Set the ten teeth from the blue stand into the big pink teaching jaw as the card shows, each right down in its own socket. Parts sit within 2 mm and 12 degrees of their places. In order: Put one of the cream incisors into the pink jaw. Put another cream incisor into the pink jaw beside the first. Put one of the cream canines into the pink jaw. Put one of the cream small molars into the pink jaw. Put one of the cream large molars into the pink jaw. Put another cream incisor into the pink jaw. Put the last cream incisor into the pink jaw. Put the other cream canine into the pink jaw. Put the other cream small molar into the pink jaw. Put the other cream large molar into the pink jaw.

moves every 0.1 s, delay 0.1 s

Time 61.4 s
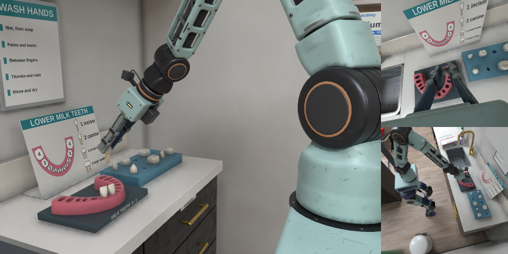C512 R446555460439574526539500592020e532438399

R497501473500481500500
R497501473499481500500
R497501474499481500500
R497501476500481500500
R498502479500481500500
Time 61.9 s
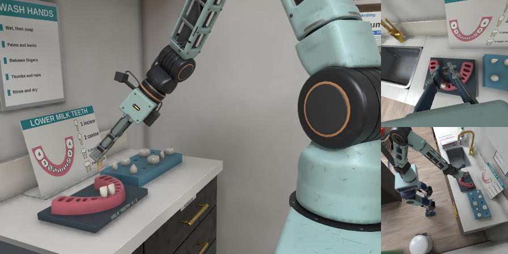C512 R445556443433575500500500600020e532438400

R498504481500482500500
R498508482500484500500
R498512483500487501500
R499515489500491501500
R500515496500494500500
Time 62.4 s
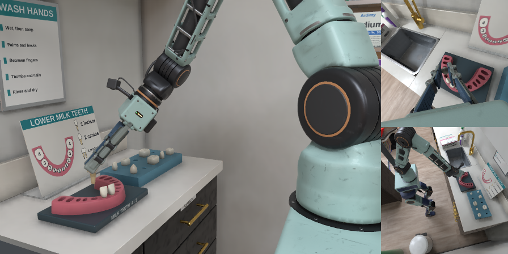C512 R444560433436574480471500596020e530441404

R500511500500496500500
R500506500500498500500
R500502500
hold
hold
hold
